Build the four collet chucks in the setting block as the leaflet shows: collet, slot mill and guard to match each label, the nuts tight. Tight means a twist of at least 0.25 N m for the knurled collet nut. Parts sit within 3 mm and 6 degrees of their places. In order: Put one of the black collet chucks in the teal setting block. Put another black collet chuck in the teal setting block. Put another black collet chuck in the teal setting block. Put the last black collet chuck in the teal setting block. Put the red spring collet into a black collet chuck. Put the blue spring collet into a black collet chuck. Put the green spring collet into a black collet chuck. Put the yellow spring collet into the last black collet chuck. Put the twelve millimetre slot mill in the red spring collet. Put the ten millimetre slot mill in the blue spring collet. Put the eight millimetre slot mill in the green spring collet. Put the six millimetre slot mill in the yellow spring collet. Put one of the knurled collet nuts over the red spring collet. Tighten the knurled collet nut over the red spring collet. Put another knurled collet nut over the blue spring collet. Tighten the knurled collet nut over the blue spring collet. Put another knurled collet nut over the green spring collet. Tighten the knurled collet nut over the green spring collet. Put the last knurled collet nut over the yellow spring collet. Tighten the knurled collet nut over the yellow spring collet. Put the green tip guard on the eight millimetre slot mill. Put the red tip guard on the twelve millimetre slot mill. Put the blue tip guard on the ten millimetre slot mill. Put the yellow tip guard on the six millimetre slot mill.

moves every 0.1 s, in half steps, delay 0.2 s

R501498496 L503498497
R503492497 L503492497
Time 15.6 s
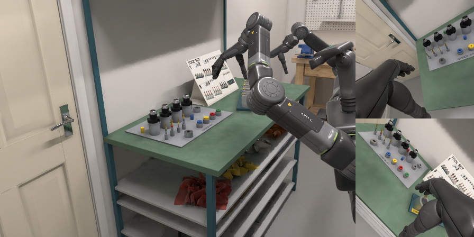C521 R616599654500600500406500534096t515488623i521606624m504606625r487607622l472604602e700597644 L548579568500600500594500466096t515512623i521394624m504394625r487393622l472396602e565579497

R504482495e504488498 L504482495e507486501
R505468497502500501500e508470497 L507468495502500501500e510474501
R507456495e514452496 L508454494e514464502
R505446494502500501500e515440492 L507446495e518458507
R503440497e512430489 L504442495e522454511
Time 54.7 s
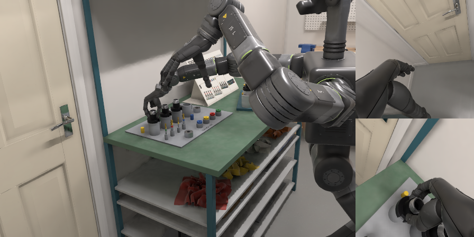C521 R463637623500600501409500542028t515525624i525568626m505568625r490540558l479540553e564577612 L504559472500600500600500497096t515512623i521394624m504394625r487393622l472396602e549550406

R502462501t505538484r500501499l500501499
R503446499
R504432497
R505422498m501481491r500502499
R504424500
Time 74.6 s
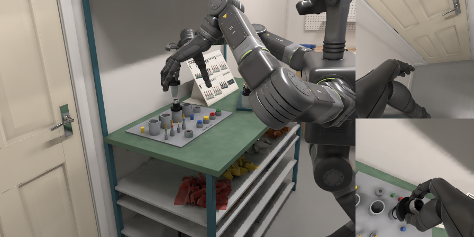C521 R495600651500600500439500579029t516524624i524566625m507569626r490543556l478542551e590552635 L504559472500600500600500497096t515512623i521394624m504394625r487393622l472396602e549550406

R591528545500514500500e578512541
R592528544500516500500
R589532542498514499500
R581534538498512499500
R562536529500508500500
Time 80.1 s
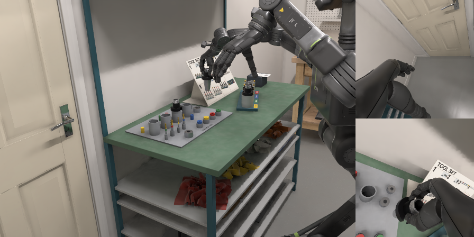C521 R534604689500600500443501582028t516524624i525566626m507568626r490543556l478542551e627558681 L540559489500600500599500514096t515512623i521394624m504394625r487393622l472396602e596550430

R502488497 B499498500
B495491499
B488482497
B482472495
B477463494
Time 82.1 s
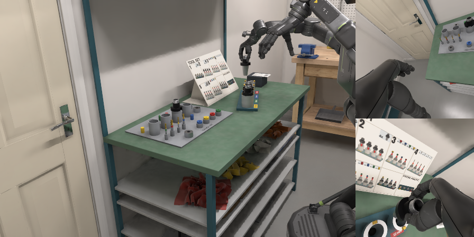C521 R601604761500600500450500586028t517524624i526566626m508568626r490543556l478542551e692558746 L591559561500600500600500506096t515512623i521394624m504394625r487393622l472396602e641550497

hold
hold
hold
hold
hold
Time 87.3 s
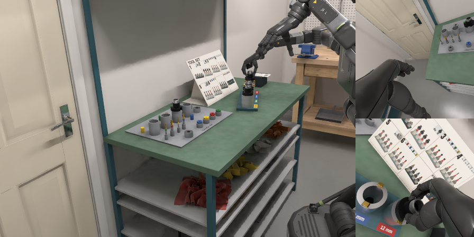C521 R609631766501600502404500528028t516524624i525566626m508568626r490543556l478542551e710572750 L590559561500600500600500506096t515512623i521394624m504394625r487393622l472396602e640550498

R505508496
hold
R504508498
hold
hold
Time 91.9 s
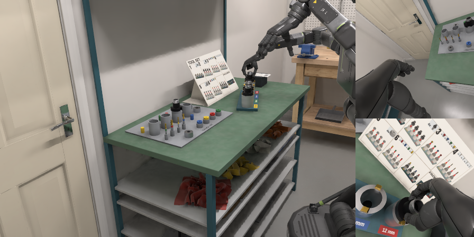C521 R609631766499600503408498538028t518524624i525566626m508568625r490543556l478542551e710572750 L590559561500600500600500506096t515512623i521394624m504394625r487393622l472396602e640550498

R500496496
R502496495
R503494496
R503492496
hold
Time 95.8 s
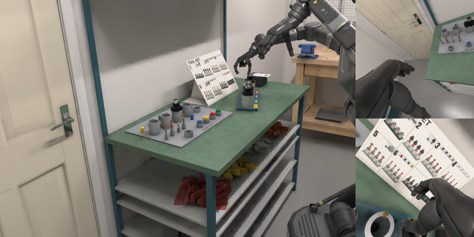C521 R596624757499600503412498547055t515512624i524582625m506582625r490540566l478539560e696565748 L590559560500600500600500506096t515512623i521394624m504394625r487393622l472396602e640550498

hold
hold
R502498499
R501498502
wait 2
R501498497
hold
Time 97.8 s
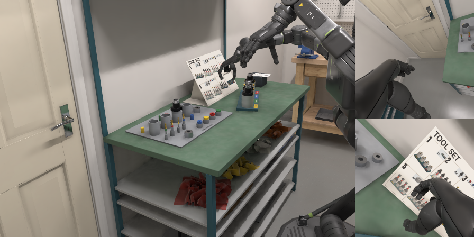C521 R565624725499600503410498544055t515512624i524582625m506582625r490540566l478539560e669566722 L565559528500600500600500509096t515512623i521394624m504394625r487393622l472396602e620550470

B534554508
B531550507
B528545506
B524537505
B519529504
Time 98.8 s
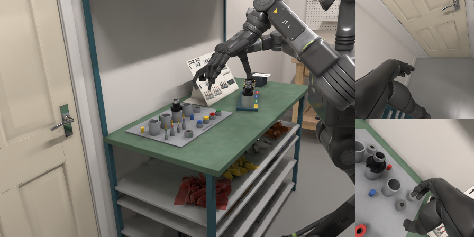C521 R528624684499600503409498541055t515512624i524582625m506582625r490540566l478539560e630566683 L536559487500600500599500513096t515512623i521394624m504394625r487393622l472396602e591550430

hold
hold
hold
hold
hold
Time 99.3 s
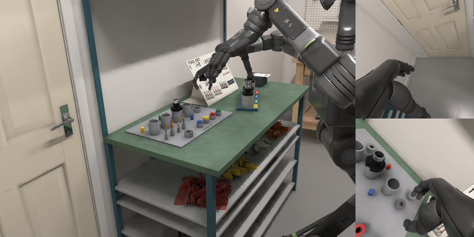C521 R529624685499600503409498541055t515512624i524582625m506582625r490540566l478539560e629566683 L537559488500600500599500513096t515512623i521394624m504394625r487393622l472396602e591550430

hold
E491501
E467503
E436507
E408510
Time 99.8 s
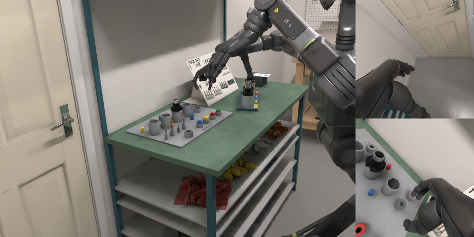C521 R529624685499600503409498541055t515512624i524582625m506582625r490540566l478539560e629566683 L537559488500600500599500513096t515512623i521394624m504394625r487393622l472396602e591550430

E398512
E408510
E436507
hold
hold
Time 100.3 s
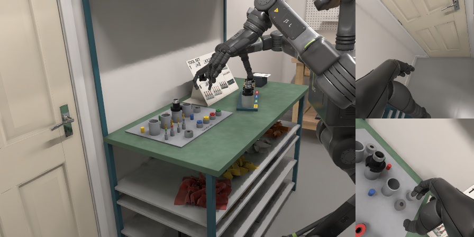C521 R529624685499600503409498541055t515512624i524582625m506582625r490540566l478539560e629566683 L537559488500600500599500513096t515512623i521394624m504394625r487393622l472396602e591550430

hold
hold
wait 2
R486496489500498500500
R465496476500496500500
R439494461500490500500
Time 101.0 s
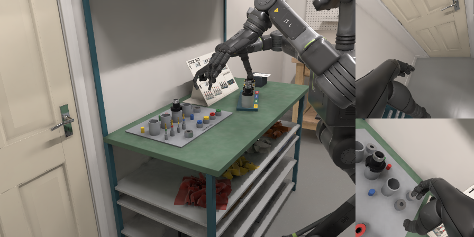C521 R529624685499600503409498541055t515512624i524582625m506582625r490540566l478539560e629566683 L537559488500600500599500513096t515512623i521394624m504394625r487393622l472396602e591550430

R422492451498484499500
R410492444498480499500
R405490440497478500500
R405492440497478500500
R410492444497480500500
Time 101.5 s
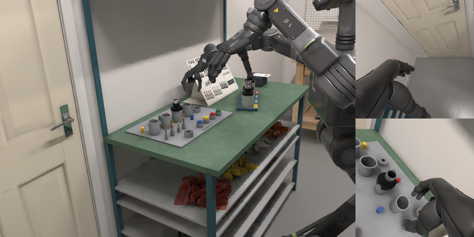C521 R511623674500600501405500530055t515512624i524582625m506582625r490540566l478539560e614563677 L536559488500600500599500513096t515512623i521394624m504394625r487393622l472396602e591550430

R426498452500486500500
R445504463
R472508481500498503500
R489510494
hold
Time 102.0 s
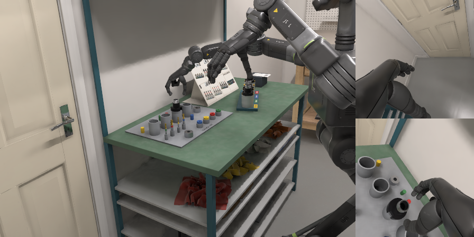C521 R492623662501600500402501518055t515512624i524582625m506582625r490540566l478539560e594565664 L536559488500600500599500513096t515512623i521394624m504394625r487393622l472396602e591550430

R502502501500500500500
R503498500
hold
hold
R501506496
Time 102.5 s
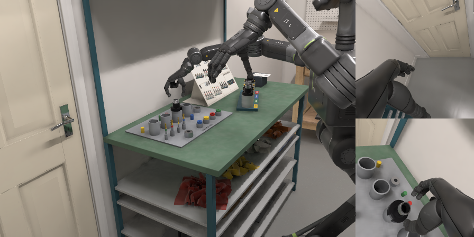C521 R491625662500600500401500517055t515512624i524582625m506582625r490540566l478539560e593567663 L536559488500600500599500513096t515512623i521394624m504394625r487393622l472396602e591550430

R499516492
R499526492
R499530494
R502538497
R502542497e494512495
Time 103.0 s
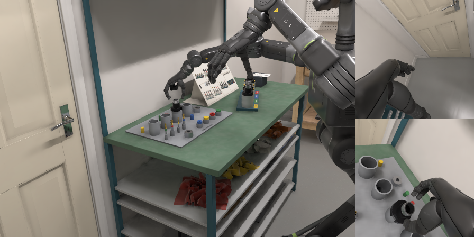C521 R491629661500600500402500517055t515512624i524582625m506582625r490540566l478539560e592568662 L536559488500600500599500513096t515512623i521394624m504394625r487393622l472396602e591550430

R503534500
R503520500
R502508501
hold
hold
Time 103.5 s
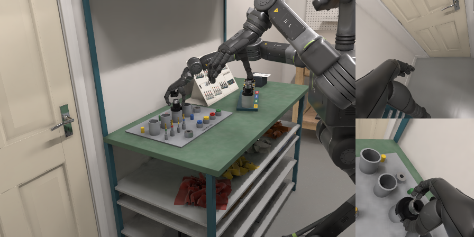C521 R491637660500600500402500517055t515512624i524582625m506582625r490540566l478539560e591571662 L536559488500600500599500513096t515512623i521394624m504394625r487393622l472396602e591550430

hold
R503498500t500506500i500495500m500495500
hold
Ri500495500m500495500
Rt500504500i500495500m500495500
Rt500503500i500495500m500495500
Rt500503500i500495500m500495500
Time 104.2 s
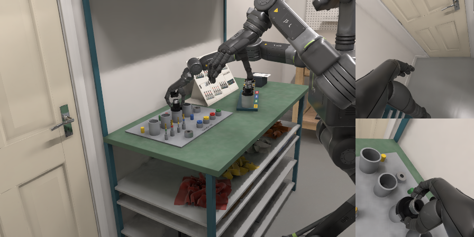C521 R491637660500600500402500517044t515517624i524576625m506576625r490540566l478539560e591571661 L536559488500600500599500513096t515512623i521394624m504394625r487393622l472396602e591550430

Rt500503500i500495500m500495500
Rt500503500i500495500m500495500
Rt500504500i500495500m500495500
Rt500505499i499497499m500497499
Rt502521495i498490497m500490496r500501498l501501498
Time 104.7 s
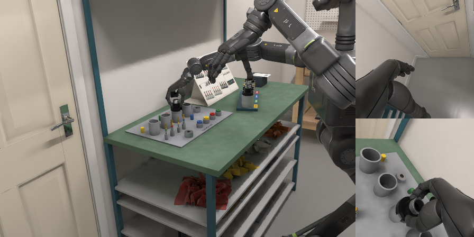C521 R490637660500600500402500517034t515521624i524569626m506569626r490540566l478539560e591571661 L536559488500600500599500513096t515512623i521394624m504394625r487393622l472396602e591550430

Rt503535488i498484495m499484493r500500497l501500497
Rt504538485i498481494m499482492r500500497l501500497
Rt504539485i498480494m499480492r500500497l501500497
Ri497480493r500500497
Rr500500497l500500498
Rt504539484r500500497l500500498
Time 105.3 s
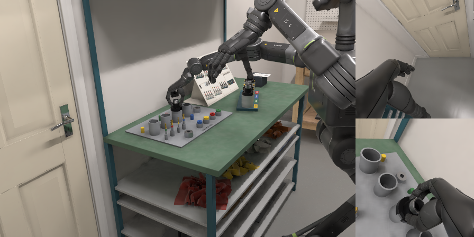C521 R491637660500600500402500517029t516524624i524567625m505568625r490540562l479539556e591571662 L536559488500600500599500513096t515512623i521394624m504394625r487393622l472396602e591550430

hold
Rr500501497l500501498
hold
R503498502
Rt503539484r499501499l500501499
hold
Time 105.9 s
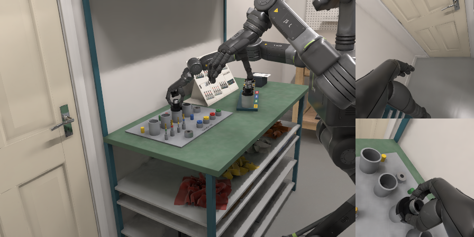C521 R491637660500600500401500517029t515524624i524567625m505568625r490541557l479540552e591571661 L536559488500600500599500513096t515512623i521394624m504394625r487393622l472396602e591550430

hold
R503494502r500501499l500501499
R503492502
R503484502
R502476501
R502460501
R501446498
R502432497
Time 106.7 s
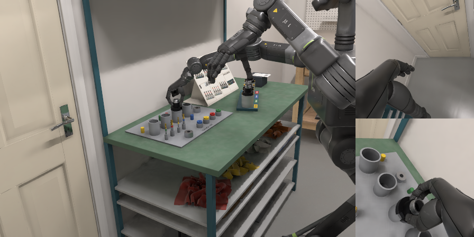C521 R491636661501600500402501517029t515524624i524567625m505568626r490542556l478542551e591571662 L536559488500600500599500513096t515512623i521394624m504394625r487393622l472396602e591550430

R504422495
R501422496
R501430496
R502450497
R502462497
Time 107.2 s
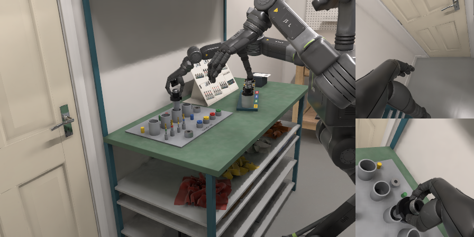C521 R491622661500600500402500517029t515524624i524567625m505568626r490542556l478542551e593565663 L536559488500600500599500513096t515512623i521394624m504394625r487393622l472396602e591550429

R502476497m501479490r500501500
hold
hold
hold
hold
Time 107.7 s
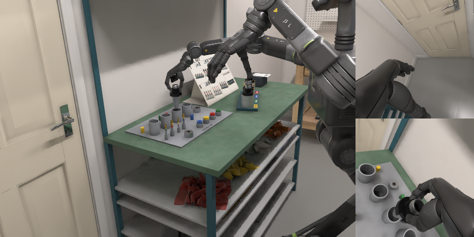C521 R491617661500600500402500517029t514523624i524567625m508568626r490543556l478542551e593563662 L536559488500600500599500513096t515512623i521394624m504394625r487393622l472396602e591550429

hold
R504488495
hold
hold
hold
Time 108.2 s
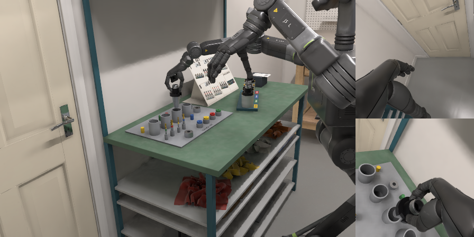C521 R491617660500600500402500517029t514523624i524566625m508568626r490543556l478542551e593562662 L536559488500600500599500513096t515512623i521394624m504394625r487393622l472396602e591550429

R517486508500504500500t506539484i497481494
R531484519500510500500
R553480536500520500500
R567480544500528500500
R574478548500536500500
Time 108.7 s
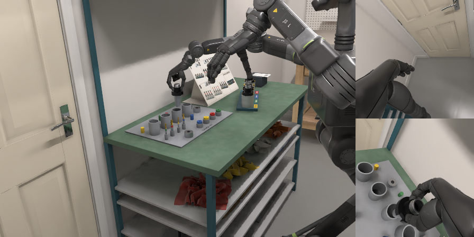C521 R495616664500600500403500524029t515523624i525566625m508568626r490543556l478542551e598561666 L536559488500600500599500513096t515512623i521394624m504394625r487393622l472396602e591550429

R574480548500538500500
R568478546501540498500e549482525
R565480544501540498500e543484520
R560480540501540498500e539490517
R559480538501540498500e535498517
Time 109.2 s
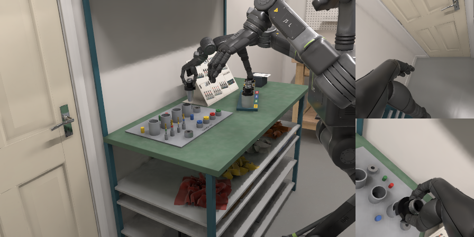C521 R513613677500600500416500554029t515523624i525566625m508568626r490543556l478542551e612557675 L536559489500600500599500513096t515512623i521394624m504394625r487393622l472396602e591550429

R558478536501540498500e530496513
R556480535501538498500e527496511
R553482536501540498500e524496508
R552482534501540498500t506539483m497479490e522496507
R550482533500540500500e518496506
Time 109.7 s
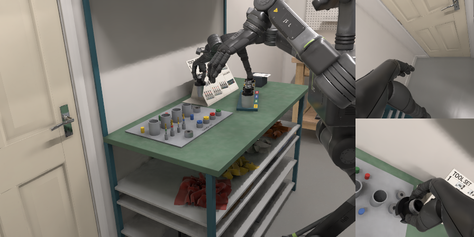C521 R527611687500600500439500579029t515523624i525566625m508568626r490543556l478542551e621557679 L536559488500600500599500513096t515512623i521394624m504394625r487393622l472396602e591550429

R551482532501540498500
R550480530501540498500
R550482530501540498500e512512507
R549482532500540500500
R549482532500540500500
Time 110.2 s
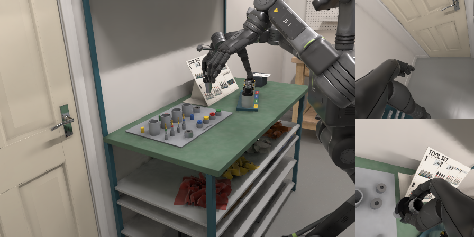C521 R537609695501600500467500594029t518524624i524567626m506568626r490543556l478542551e625557680 L536559489500600500599500513096t515512623i521394624m504394625r487393622l472396602e591550429

R549480532500540500500
R548480529500538497500t502538484i497480493
R548482529500540497500
R548484529501540498500
R547484531501540498500
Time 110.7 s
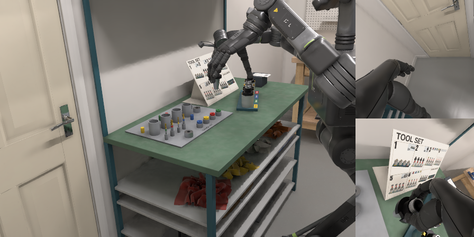C521 R549607704501600499501501600029t517524624i524567626m506568626r490543556l478542551e628559682 L536559489500600500599500513096t515512623i521394624m504394625r487393622l472396602e591550429

R549482532500540500500
R549482532500540500500
R550482530500540500500
R550482530500538497500
R550480530501540498500
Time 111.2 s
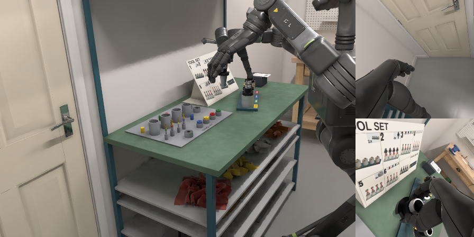C521 R562605713501600499539501592029t517524624i524567626m506568626r490543556l478542551e631560683 L536559489500600500599500513096t515512623i521394624m504394625r487393622l472396602e591550429

R550480533500540500500t501538484
R552480534500540500500
R555482534500540500500
R555482534501540498500e508494499
R556480535501540498500e501484498
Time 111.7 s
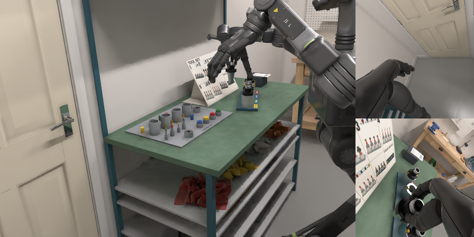C521 R573603721501600498565501576029t516524624i524567626m506568626r490543556l478542551e632561683 L536559488500600500599500513096t515512623i521394624m504394625r487393622l472396602e591550429

R557478538500540500500e502480497
R558478539500540500500e505476494
R563480540500540500500e501480496
R567480544501540498500e496480495
R571484546500538500500e494490498
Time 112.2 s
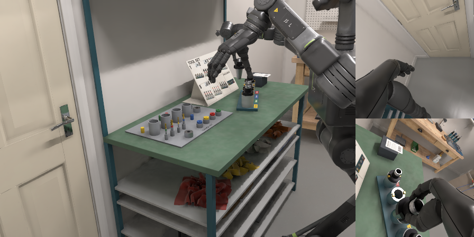C521 R587601732500600497587501549029t516524624i524567626m506568626r490543556l478542551e634558683 L536559488500600500599500513096t515512623i521394624m504394625r487393622l472396602e591550429

R566502545500536500500e490508500
R563524540500534500500e489526504
R543540525501526498500e488532506
R523538513501516498500e489530504
R507528500501508498500
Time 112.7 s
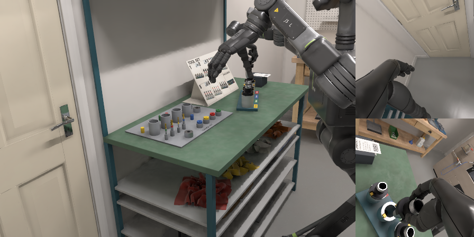C521 R603604743499600497598501519029t516524624i524567626m506568626r490543556l478542551e633559683 L537559488500600500599500513096t515512623i521394624m504394625r487393622l472396602e591550429

R504512495
R502500494
hold
hold
hold
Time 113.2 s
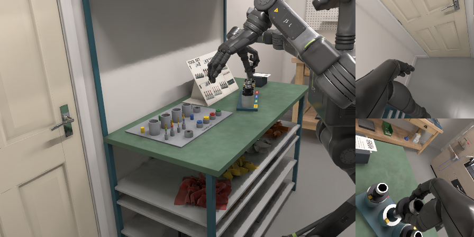C521 R605611744500600497599500514029t516524624i524567626m506568626r490543556l478542551e632563683 L537559488500600500599500513096t515512623i521394624m504394625r487393622l472396602e591550429

hold
hold
R499488494t501538484
R498486493
R499488494499500502500
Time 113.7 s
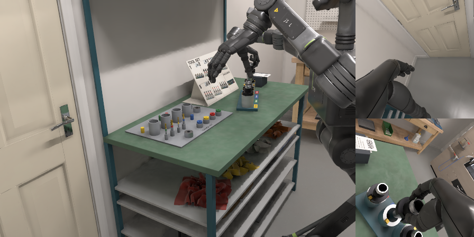C521 R605612745500600497599500514029t516524624i524567626m506568626r490543556l478542551e632564683 L537559489500600500599500513096t515512623i521394624m504394625r487393622l472396602e591550429

hold
hold
hold
R501498496
R498508496
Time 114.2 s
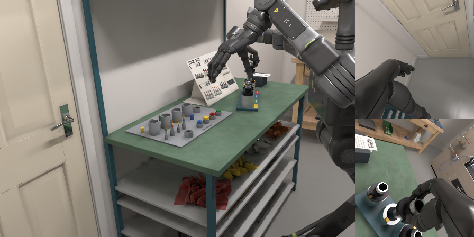C521 R604611744500600497599501514029t513524624i524567626m506569626r490543556l478542551e632563683 L537559489500600500599500513096t515512623i521394624m504394625r487393622l472396602e591550429

R498520496501502498500
R501528496t505537485
R501544496502502497500
R502556497
R501554496503502500500
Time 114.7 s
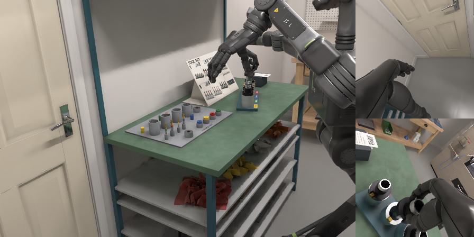C521 R604618744501600497599500513029t514524624i524567626m506569626r490543556l478542551e631565683 L536559488500600500599500513096t515512623i521394624m504394625r487393622l472396602e591550429

R501542496
R501526496
R502514497
R502506497
R501504496
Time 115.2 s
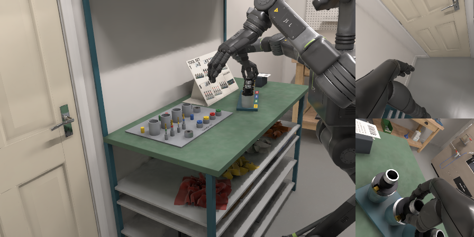C521 R604632745501600499599499512029t514524624i524567626m506569626r490543556l478542551e630571684 L537559489500600500599500513096t515512623i521394624m504394625r487393622l472396602e591550429

hold
hold
R502500494t503529490i498485495m500483492
Rt501510498i499495499m500494498
Rt500499500i500501500m499500500
Ri499501500m499501500
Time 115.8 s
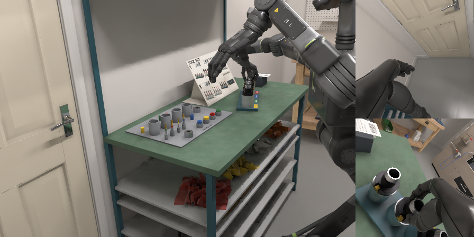C521 R604634745501600499599499512029t514524624i525567626m506569626r490543556l478542551e629571684 L537559488500600500599500513096t515512623i521394624m504394625r487393622l472396602e591550429

Rt499499500i499502500m500502500
R500498497t499498500i500502500m500502500
Rt500495500i500505500m500505500r500499501l500499501
Rt500491499i499510499m500509499r500500503l500500503
Rt501491500i499511499m500509499r500499504l500499503
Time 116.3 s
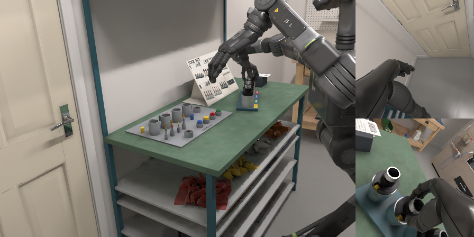C521 R604634744501600499599499512036t514521624i525571626m506572626r490543556l478542551e629571683 L537559488500600500599500513096t515512623i521394624m504394625r487393622l472396602e591550429

Rt501495501i500507500r500497504l501498505
Rt500498500m500502500r500498505l501499503
Rr500500504l500500503
R501494498r500501503l500500502
R500478497500498500500r500500502
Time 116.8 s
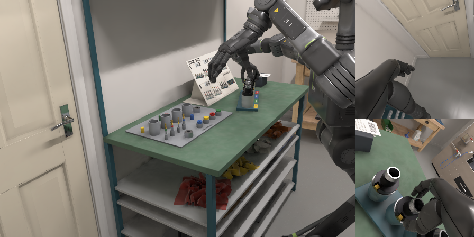C521 R604634744501600499599499512055t515512625i524582626m506582625r490540562l478540556e629571683 L537559488500600500599500513096t515512623i521394624m504394625r487393622l472396602e591550429

R501456496500494500500t500501500r500500502
R496428492500484500500l500500501
R491412483500474500500r500500501
R470420460500466500500
R451442435500460500500l501499501
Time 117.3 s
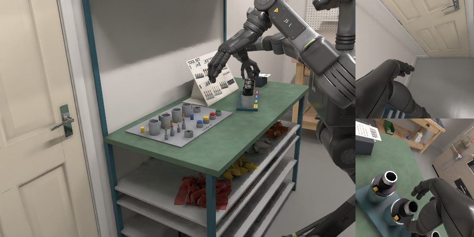C521 R603624744501600499598499519055t515512624i524582626m506582625r490541566l478540559e635567684 L537559488500600500599500513096t515512623i521394624m504394625r487393622l472396602e591550429

R436478419500454500500
R431510415500450500500
R433528414500448500500
R431534412500444500500
R431534412500442500500e491496498
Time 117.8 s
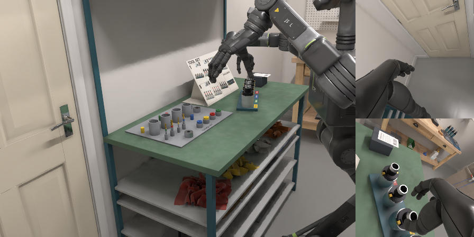C521 R592616729501600500586499550054t515512624i524582626m506582625r490541566l479539560e641567685 L537559488500600500599500513096t515512623i521394624m504394625r487393622l472396602e591550429

R431534412499440502500e487490498
R431532412499440502500
R432534411497440500500
R433534414497442500500e472504497
R431534415499444502500
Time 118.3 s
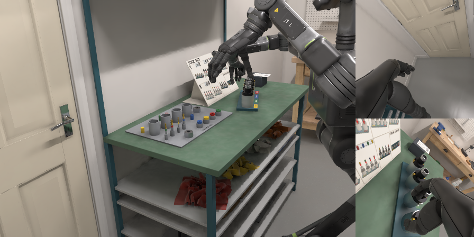C521 R575625708501600501551499586054t515512624i524582626m506582625r490541566l479539560e639566685 L537559488500600500599500513096t515512623i521394624m504394625r487393622l472396602e591550430

R431534415499444502500
R433532414499446502500
R434532415499450502500
R434534415499454502500e448508486
R433534416499458502500e442508481
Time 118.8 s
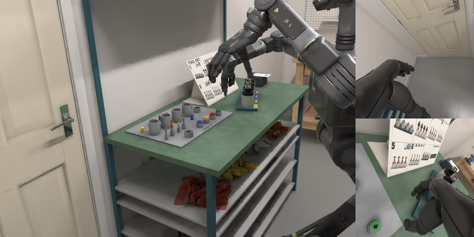C521 R556635684501600501500499600054t515512624i524582626m506582625r490541566l479539560e626566682 L537559488500600500599500513096t515512623i521394624m504394625r487393622l472396602e591550430

R436536419499464502500
R446532432499474502500
R460530447499484502500
R477522470
R491514488
